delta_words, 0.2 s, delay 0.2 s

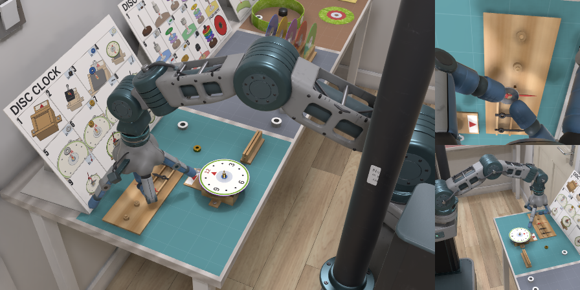R -173 869 792, -1 100 0, -40 -1 92, 14, tips 0 -16 128, 114 0 147, 0 17 128, -117 0 144. Base. Camera 920, 0 68 73, 100 1 0

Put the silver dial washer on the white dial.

R right 90 up 41 away 24 ccw 1 close 4t500502498i500500500m500497498r500500500 B500500500
